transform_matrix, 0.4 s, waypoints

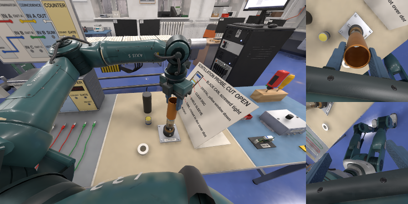R 279 -292 274, -2 53 -85, -12 -84 -52, 110. L 433 43 217, 10 -7 -99, -56 -83 0, 44. Base. Head 18 41. Camera 110 26 498, 72 23 -66, 31 -95 0
right matrix: 0.992 -0.123 -0.019 0.279 -0.094 -0.845 0.527 -0.292 -0.081 -0.521 -0.850 0.274; gripper: 0.110
left matrix: 0.822 -0.561 0.096 0.433 -0.557 -0.828 -0.068 0.043 0.118 0.003 -0.993 0.217; gripper: 0.044
base: 0.000 0.000 0.000
head: 0.316 0.716

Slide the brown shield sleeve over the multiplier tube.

right matrix: 0.992 -0.122 -0.019 0.279 -0.094 -0.844 0.527 -0.292 -0.081 -0.521 -0.850 0.274
left matrix: 0.822 -0.561 0.096 0.433 -0.557 -0.828 -0.068 0.043 0.117 0.003 -0.993 0.208; gripper: 0.035
